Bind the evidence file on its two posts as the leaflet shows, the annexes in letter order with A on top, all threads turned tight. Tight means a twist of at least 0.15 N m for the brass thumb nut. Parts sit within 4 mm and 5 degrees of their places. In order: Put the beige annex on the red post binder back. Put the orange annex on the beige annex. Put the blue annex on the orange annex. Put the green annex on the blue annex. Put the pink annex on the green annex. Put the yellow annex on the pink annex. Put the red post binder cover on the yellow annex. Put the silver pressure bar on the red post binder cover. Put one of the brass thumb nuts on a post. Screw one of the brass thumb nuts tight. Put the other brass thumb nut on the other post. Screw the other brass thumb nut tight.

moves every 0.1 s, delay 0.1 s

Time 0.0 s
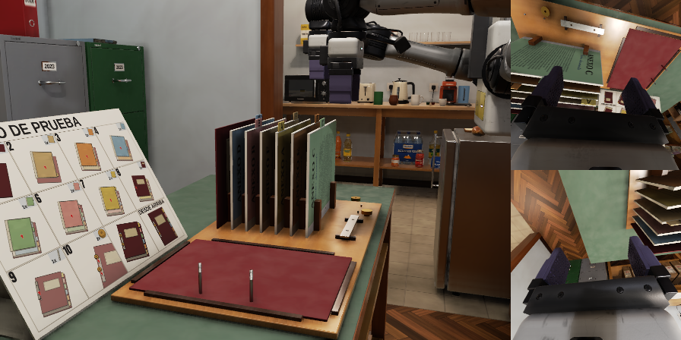C512 R546508595500600500467500406094e595480657 L543517486500600500467500406094e611475442

hold
B499500496
B497500486
B495500471
B492500457
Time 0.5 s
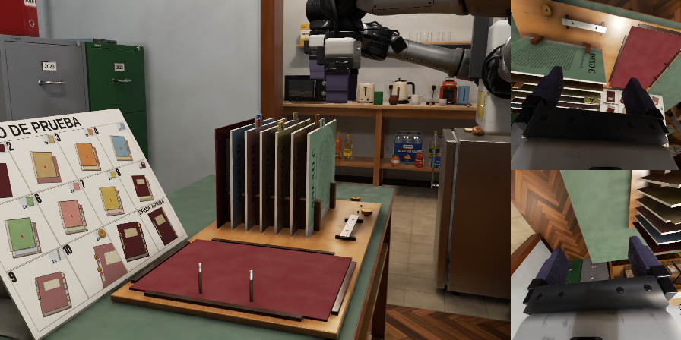C512 R547508598500600500465500406094e597480658 L541517489500600500465500406094e610475443

B490500444
B488499435
B487498429
B486498426
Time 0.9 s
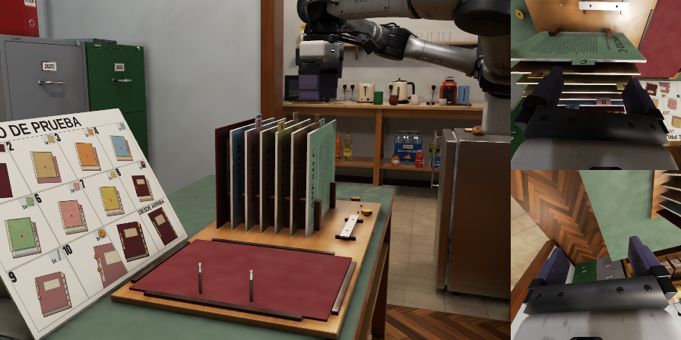C512 R556508618500600500449500414094e614480668 L532517511500600500449500414094e594475453

B486497425
B487496429
B488496434
B490496443
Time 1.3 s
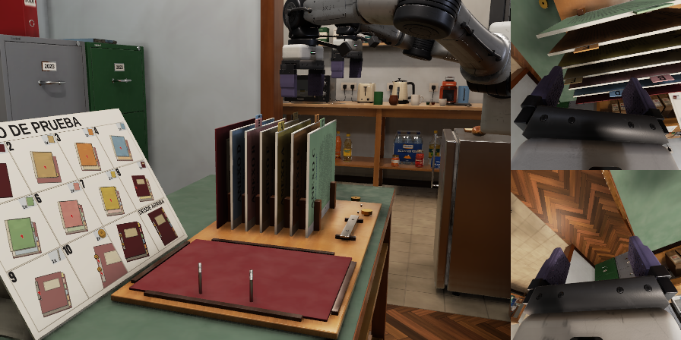C512 R574508641500600500432500427094e641480678 L528517542500600500432500427094e575474472

B493496455
B495497468
B497499482
hold
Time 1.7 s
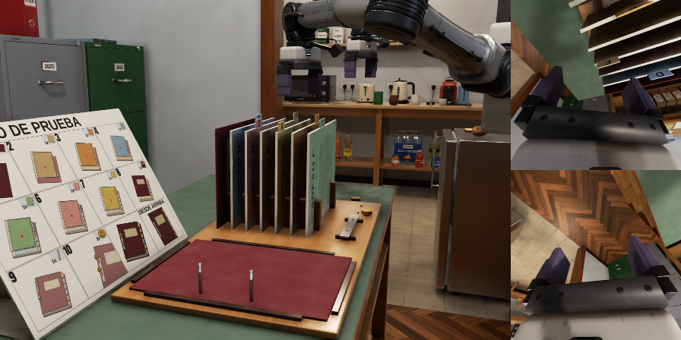C512 R586508653500600500424500436094e660480681 L528517561500600500424500436094e565474487

hold
hold
hold
hold
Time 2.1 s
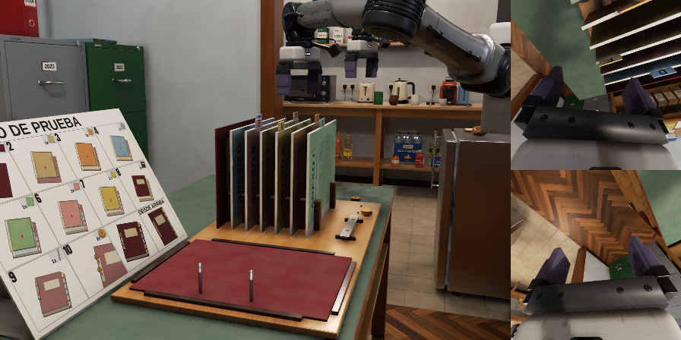C512 R586508653500600500423500436094e661480681 L528517561500600500423500436094e565475488

hold
hold
L500501500500495502460
L499502501499489504460
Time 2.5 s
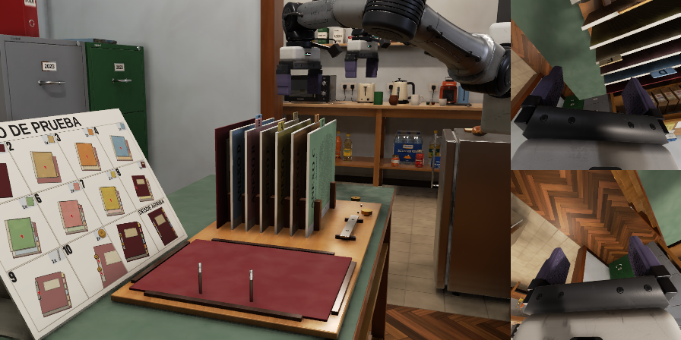C512 R586508653500600500423500436094e661480681 L528517561500600500424500435094e565475488

L499503501499485505460
L499503501499483506500
L499503501499482506500
L499503501499482506460
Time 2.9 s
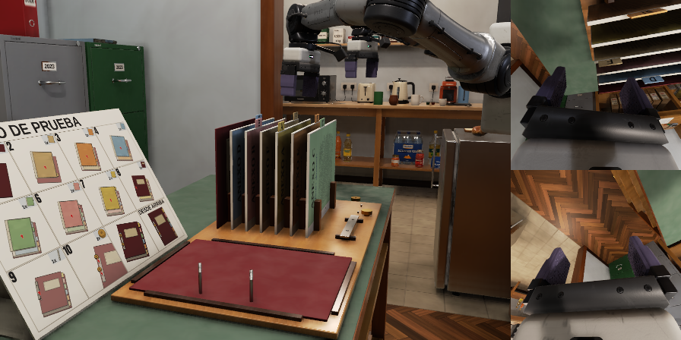C512 R587508653500600500423500436094e661480681 L528518562492600498441493420082e565472488

L500504500499482506460
L499504500499482506460
L500503501499482506460
L499502501499482506468
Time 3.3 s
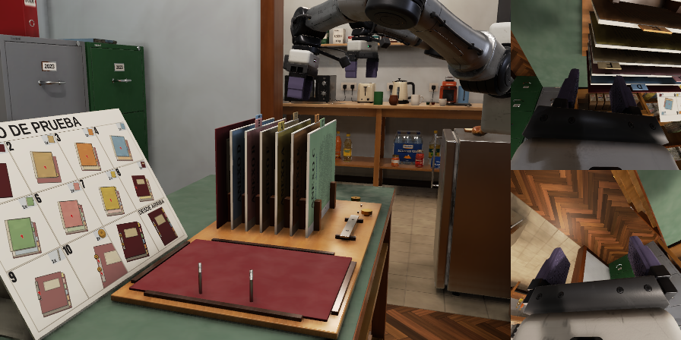C512 R587508653500600500423500436094e661480681 L527520562485599493465488407046e566468490

L499503501499482506500
L499504500499483506500
L500503500499483506500
L500503500499482506500
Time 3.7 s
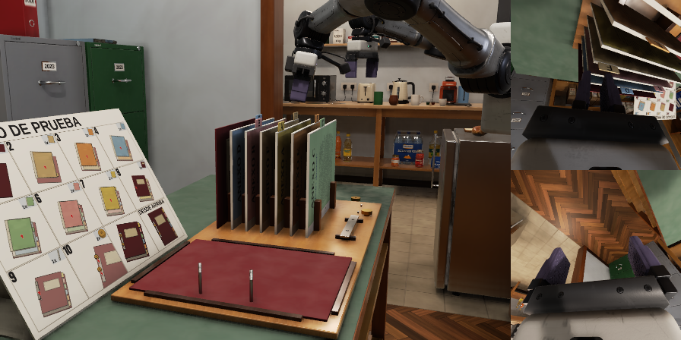C512 R587508653500600500423500436094e661480681 L527522562479597486491484402018e566464493

L500503500499482506500
L500503500499482506500
L500503500499482506500
L500503501499482506500
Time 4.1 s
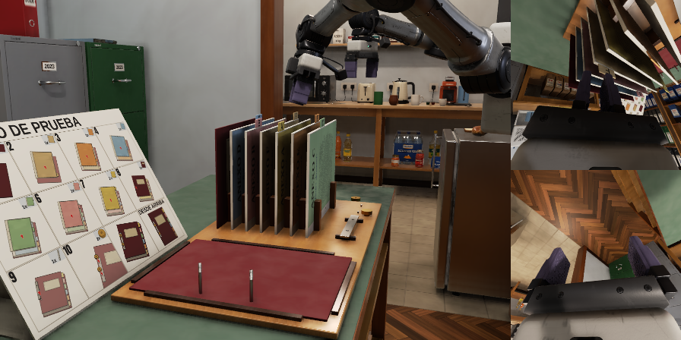C512 R587508653500600500423500436094e661480681 L527523562475594479519483403018e566459497

L500503501499483506500
L500503500499483506500
L500503500499482506500
L500503500499482506500
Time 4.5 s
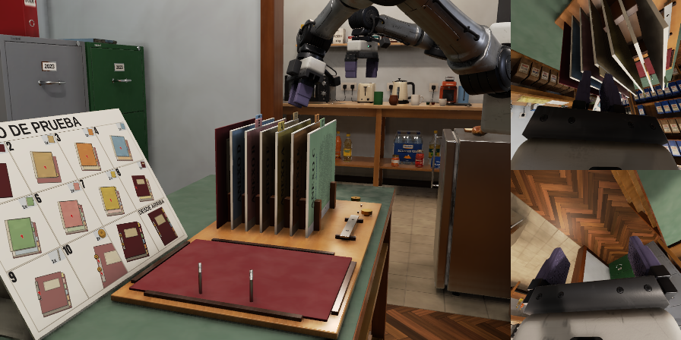C512 R587508653500600500423500436094e661480681 L527524562473592470545485412018e566455502

L501503500499482506500
L501503500499482506500
L500503500499482506500
L500503500499482506500
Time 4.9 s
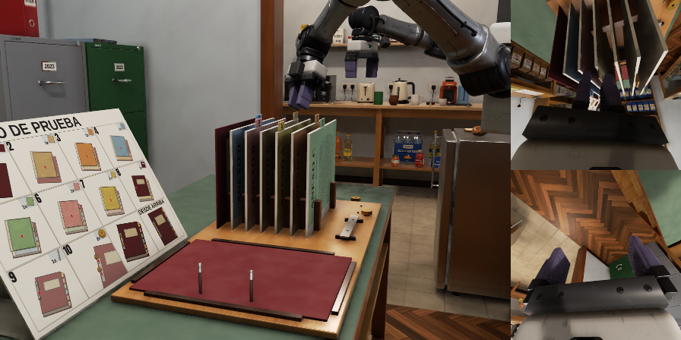C512 R587508653500600500423500436094e661480681 L527526562474589462568489428018e565452509

L501503500499482506500
L501503500499483506500
L501503501499483506500
L501503501499483505500
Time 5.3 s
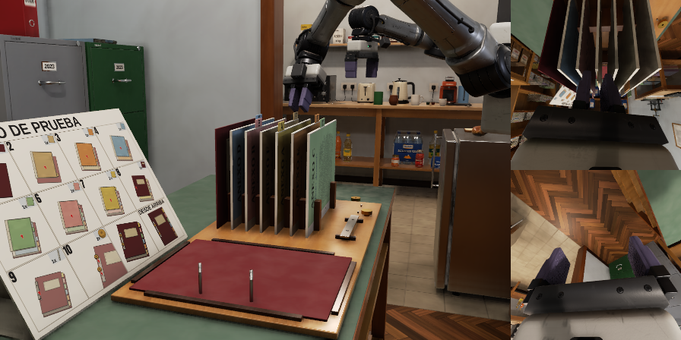C512 R587508653500600500423500436094e661480681 L527527562477586454585495448018e564450515

L501502500499485505500
L500502500499488504500
L500502500500493502500
hold
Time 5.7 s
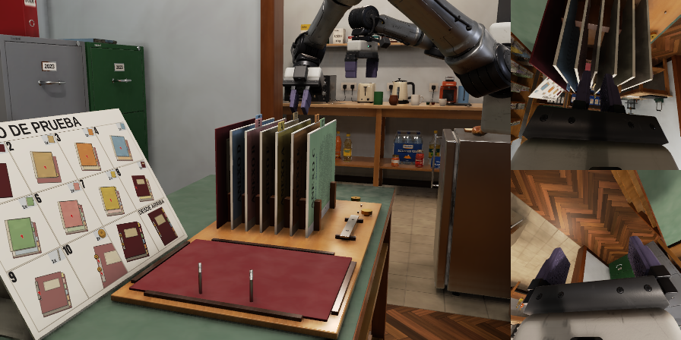C512 R587508653500600500423500436094e661480681 L528528562482584449594500466018e563448520

L500500500500500500500
hold
L500502499
L497513492
L494525484
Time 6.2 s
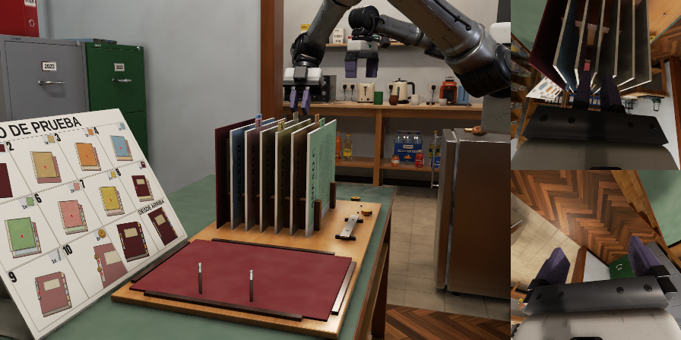C512 R587508653500600500423500436094e661480681 L528528562482584449594500467018e563449520

L494529482
L495526484500500500482
L496517490
L498507495
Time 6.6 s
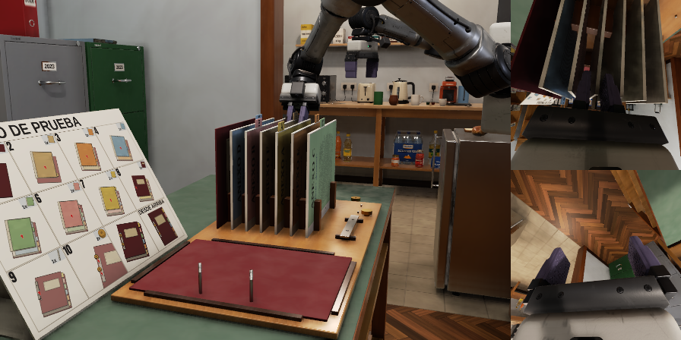C512 R587508653500600500423500436094e661480681 L525539556482584449594500467018e560454517

hold
L500500500
hold
hold
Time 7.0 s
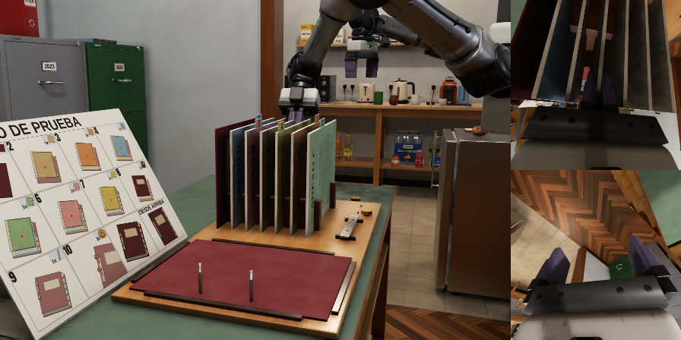C512 R587508653500600500423500436094e661480681 L525541554482584449594500467005e559455516

hold
hold
L500483499
L499465496
L494450485
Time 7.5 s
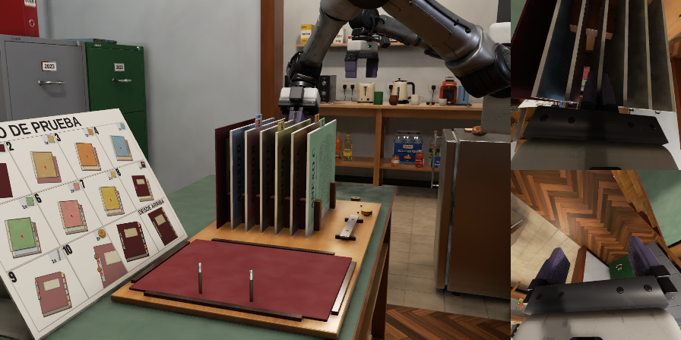C512 R587508653500600500423500436094e661480681 L525539554482584449594500467005e560454515

L489447471e527481473
L484453456e528487466
L481464445e527494464
L479473439e525499466
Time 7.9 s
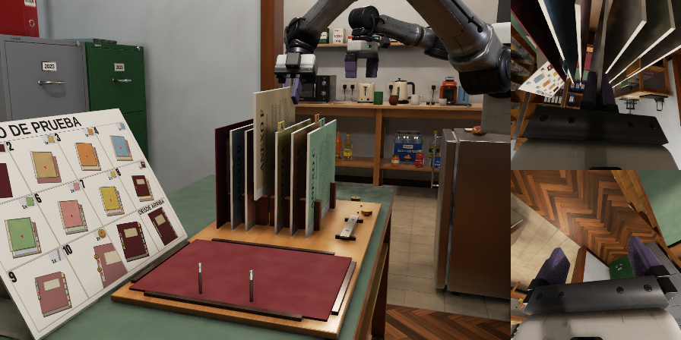C512 R587508653500600500423500436094e661480681 L521518543482585450594500467005e571448503

L479477437e524499471
L478477437e522499476
L477476436e519500480
L478477436e515501484
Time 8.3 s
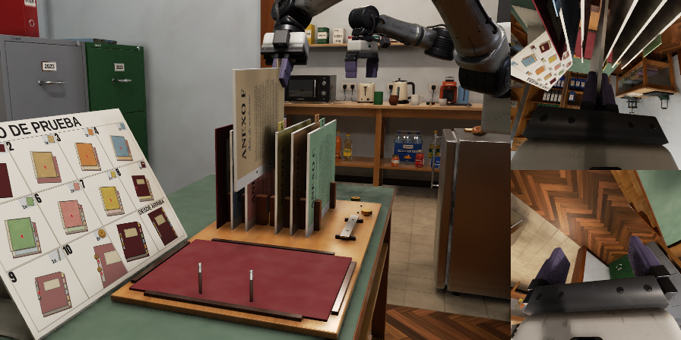C512 R587508653500600500423500436094e661480681 L512508517482585450594500467005e581448490

L478477436e512502487
L479477436497501500500e509503490
L483479436495503499500e507503492
L495484438490507497500e512498492
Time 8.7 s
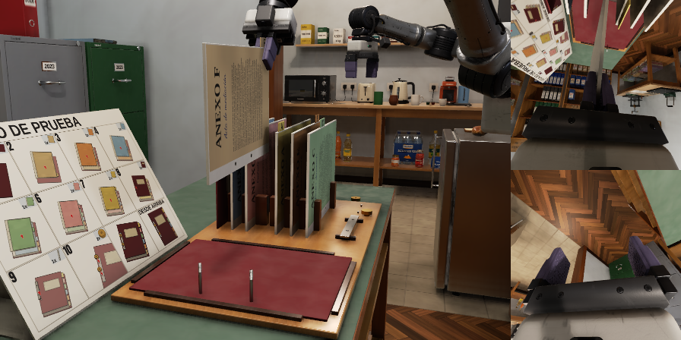C512 R587508653500600500423500436094e661480681 L503499491482585450594500466005e586450483

L507489443486512494500
L518494455483515492500
L523499465482516491500
L525501471481516491500
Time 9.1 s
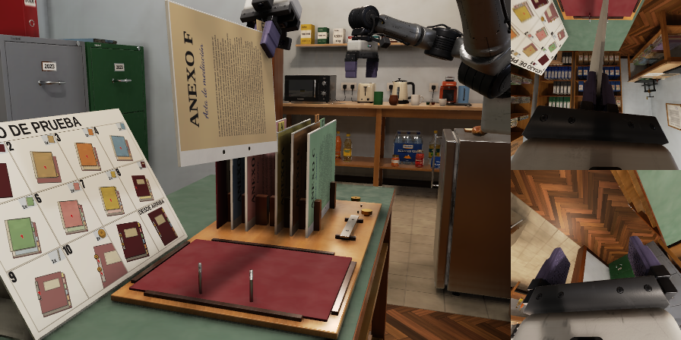C512 R587508653500600500423500436094e661480681 L504495467480577440587486452005e593449478

L525502472482516491500
L524503473482516491500e527496490
L523506475482516490500e527507482
L520510479483516491500e524512481
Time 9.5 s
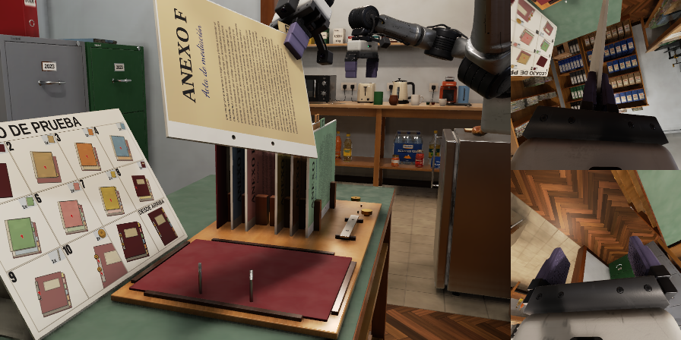C512 R587508653500600500423500436094e661480681 L515496455472562427570461440005e605445475

L517515482483515491500e520505489
L514520486483515491500
L512524489483516491500
L510529493483516491500
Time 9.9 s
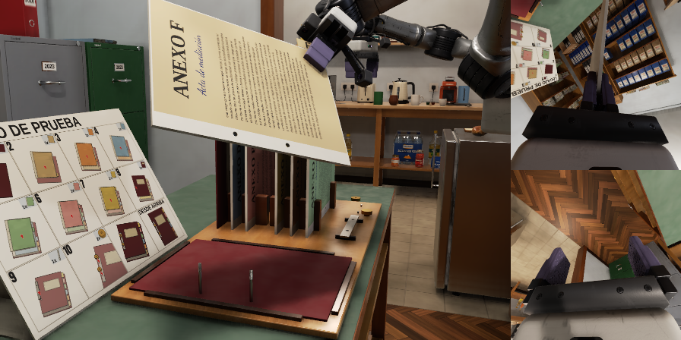C512 R587508653500600500423500436094e661480681 L522502447461548421548437438005e614448469

L507533496482515491500
L505536499483515491500
L504538500483516491500
L504539500483516491500e479509501
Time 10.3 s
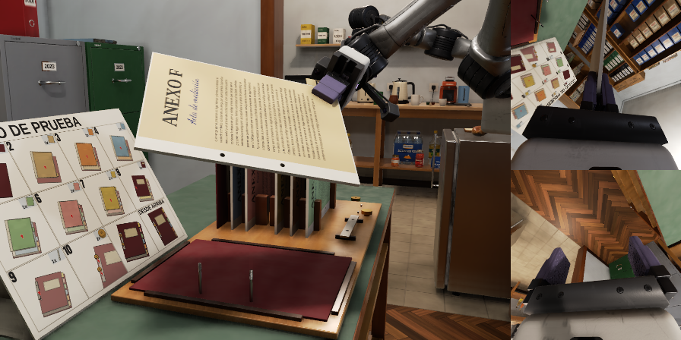C512 R587508653500600500423500436094e661480681 L526516445448534422524418448005e613450468

L504539500483516491500e475511502
L504539500483516491500
L504540501483515491500
L504544501483514492500
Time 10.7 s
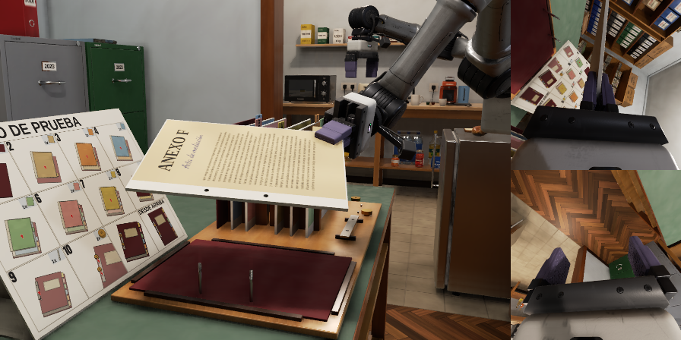C512 R587508653500600500423500436094e661480681 L527533445433524430501405467005e604455468

L503548501485513493500
L502544501490509495500
L501535500495504498500
L500522500498501500500
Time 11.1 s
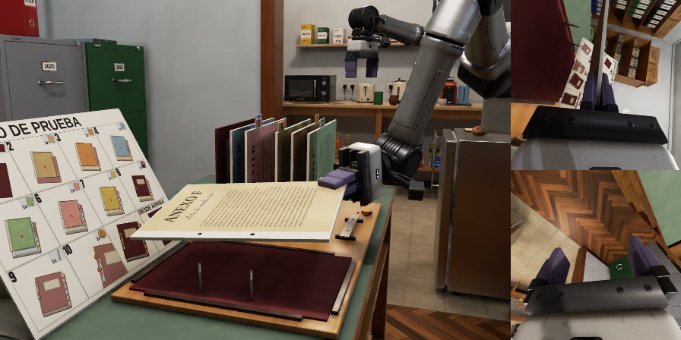C512 R587508653500600500423500436094e661480681 L529552446422518440486402489005e591467468

L500512500
L500504500
L500501499
hold
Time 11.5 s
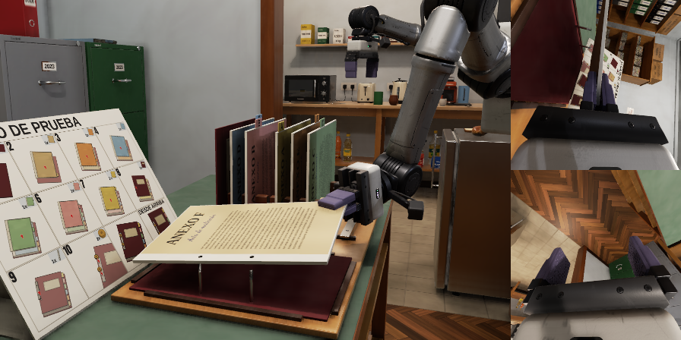C512 R587508653500600500423500436094e661480681 L529559446422518440484402490005e587472468

L499499500499500502500
L499499500
hold
hold
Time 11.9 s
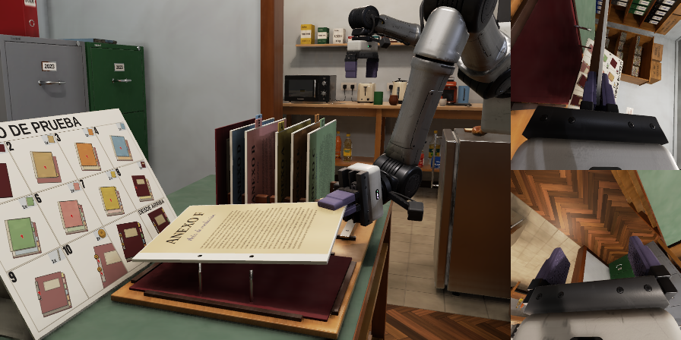C512 R587508653500600500423500436094e661480681 L529559446422517440485402491005e587473468

L500500500500501502500
L500501501
L500501501
L500501500
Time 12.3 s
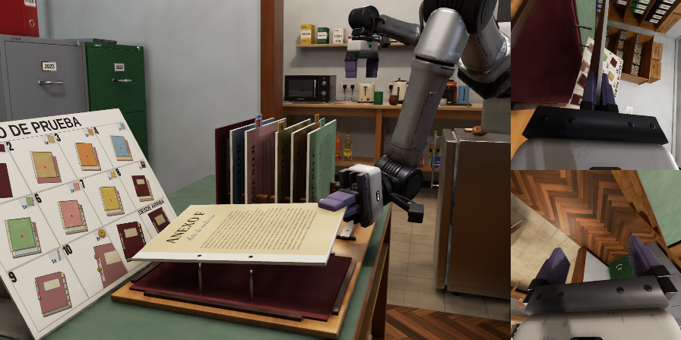C512 R587508653500600500423500436094e661480681 L529560446421517441486401491005e587473468

L500504500
L499509500
L499513500
L500515500
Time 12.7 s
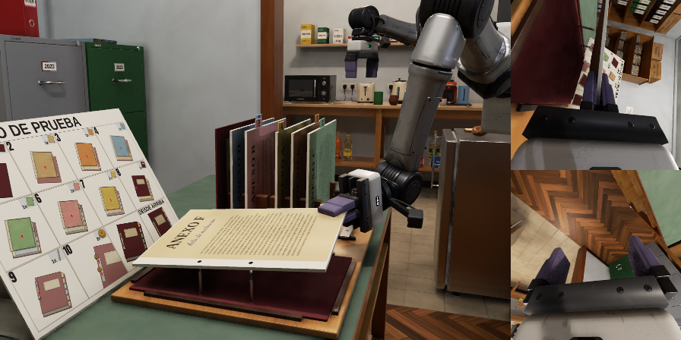C512 R587508653500600500423500436094e661480681 L529563446421517441486401491005e585475468

L500516500
L499514500
L500509500500501501500
hold
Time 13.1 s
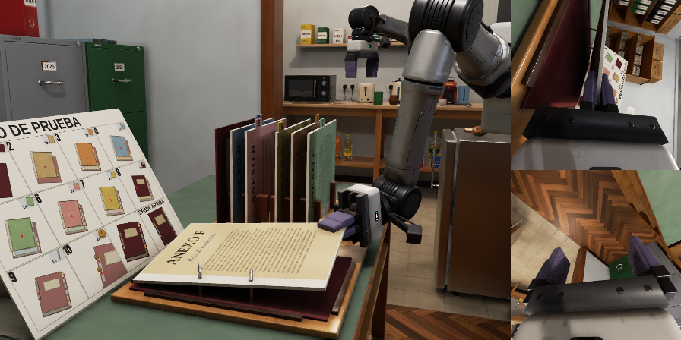C512 R587508653500600500423500436094e661480681 L529569446421517441486401491005e581481469

hold
L499499500
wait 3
L498498500
hold
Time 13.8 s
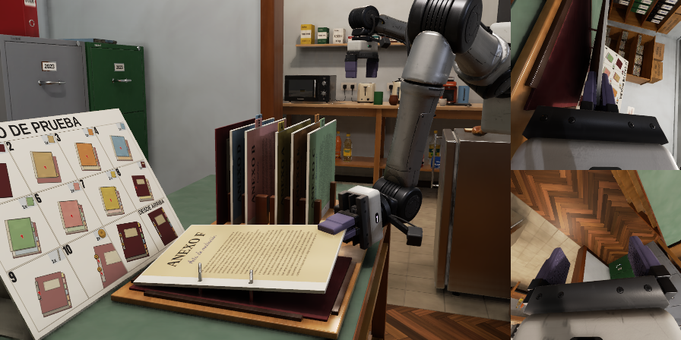C512 R587508653500600500423500436094e661480681 L529570446421517441486401491005e581482469

hold
L499499500
hold
L499499500500500501511
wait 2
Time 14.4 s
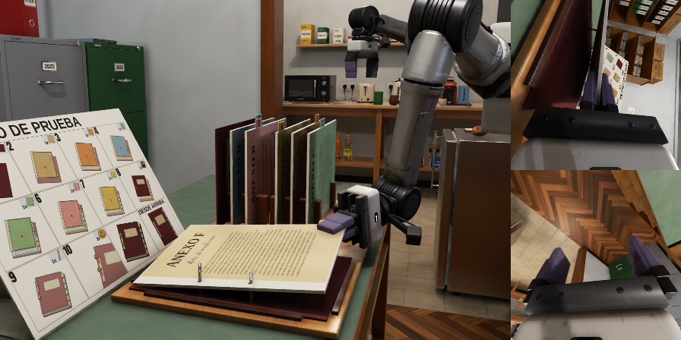C512 R587508653500600500423500436094e661480681 L529569446422518441485402490005e581481469

hold
hold
hold
L501500501500500500540
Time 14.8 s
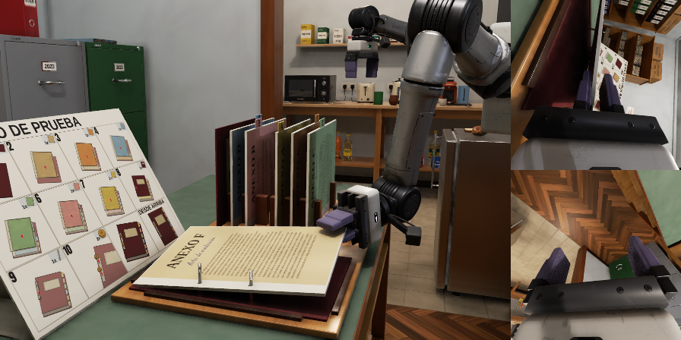C512 R587508653500600500423500436094e661480681 L529569446421517441486401490016e581482469

L503500502500500500540
L505500504500500500540
L507500505500500500540
L509500507500500500537
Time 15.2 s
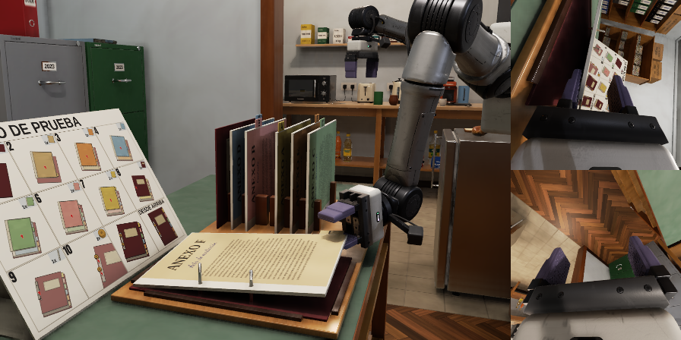C512 R587508653500600500423500436094e661480681 L530569447421516441487401490047e581481469

L511500509
L518500514
L527499522
L531487523503497501500
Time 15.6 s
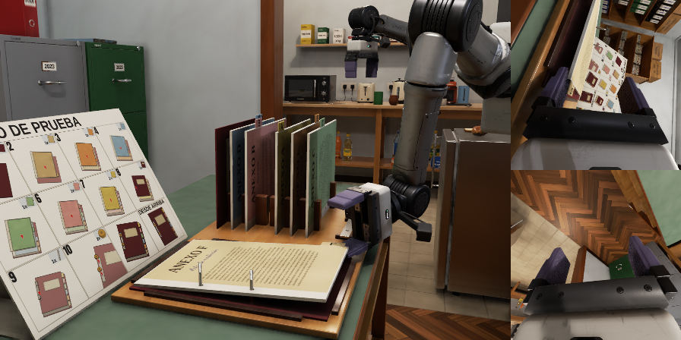C512 R586508653500600500423500436094e661480681 L536569452421516441487401490080e581481469

L526466518508492504500
L518449510512488507500
L511442505514486508500
L507443507515486509460
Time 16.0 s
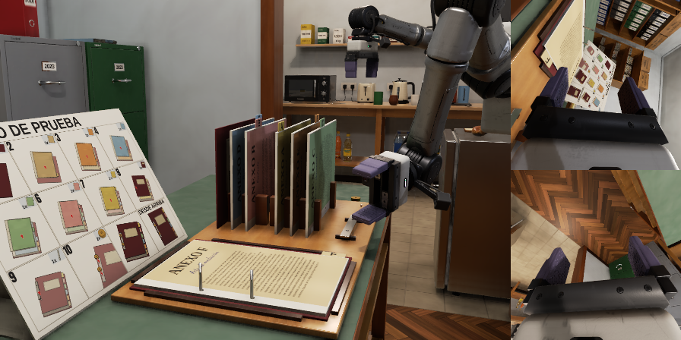C512 R586508653500600500423500436094e661480681 L547554459428520433495403477080e591470466

L505448512515486509460
L503454517515486508460
L501460521515486508500
L500465526515486509460
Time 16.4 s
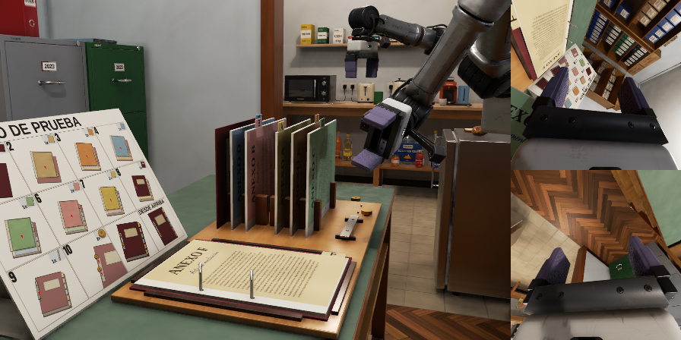C512 R587508653500600500423500436094e661480681 L549533464440528425513411457074e610456465

L499469529515485509460
L498471531514485508460
L497472532514486508466
L497475534515486509500
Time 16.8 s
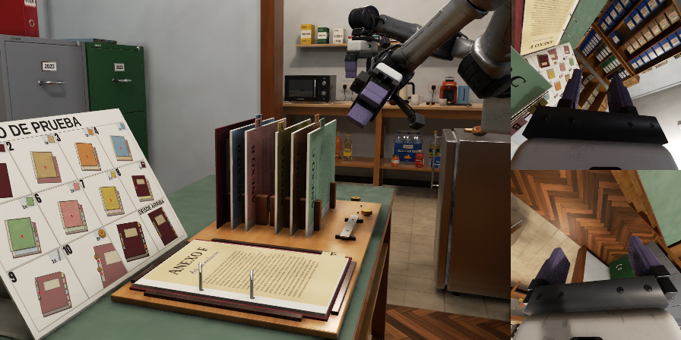C512 R587508653500600500423500436094e661480681 L548520477453539420534425444038e616456464

L497478536515485509500
L497481538515485508500e472501509
L496485541515485508500e469485520
L496490544515485508500e468477527
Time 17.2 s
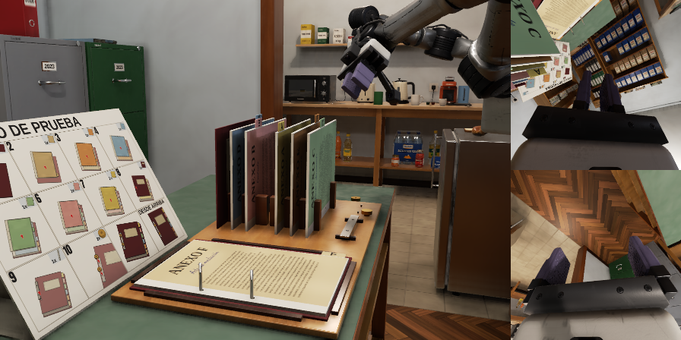C512 R587508653500600500423500436094e661480681 L548510493465551422555444438018e608459464

L496494546515485508500e469476531
L495497548515485508500e470475535
L495500551515485508500e470477538
L494503553515485509500e472480539
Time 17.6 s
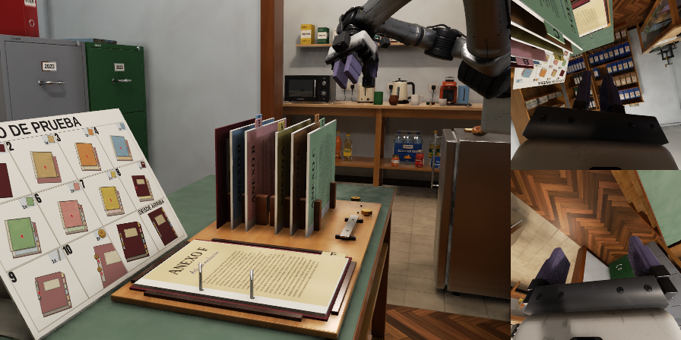C512 R587508653500600500423500436094e661480681 L546507512474564428573465442018e596449476

L494505554515485509500e473485538
L494509555515486508500e469495534
L494516556515486508500e465504531
L494527554514487507500
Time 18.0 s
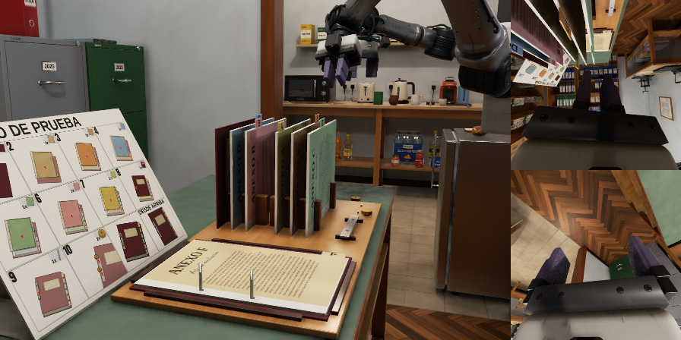C512 R587508653500600500423500436094e661480681 L545510536480576438587485453018e584443492

L494537548512489506500
L495539538509492505500
L497534527506495503500
L498523515
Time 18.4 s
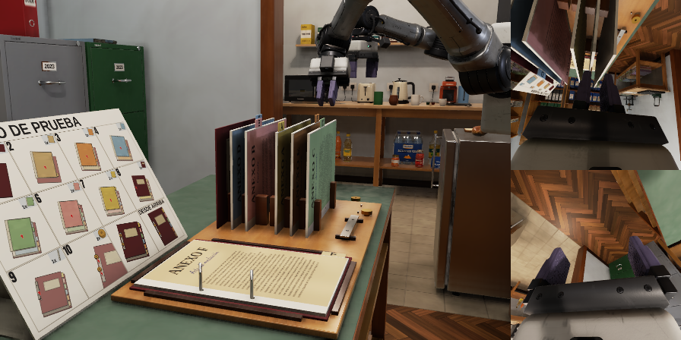C512 R587508653500600500423500436094e661480681 L543523554482583447594499465018e569447506

L498512506502499501500
hold
hold
hold
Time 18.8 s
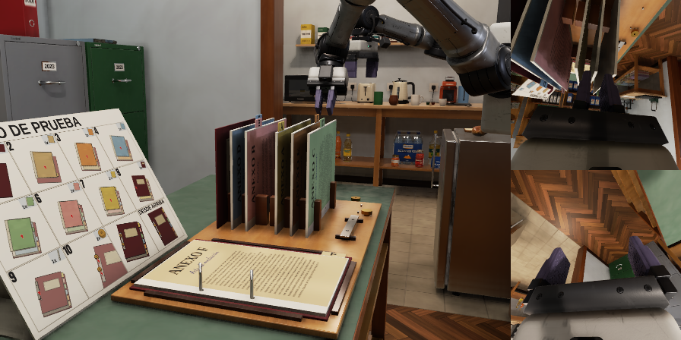C512 R587508653500600500423500436094e661480681 L543528557482584449594500467018e566449511

hold
hold
hold
L500501500
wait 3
L497513491
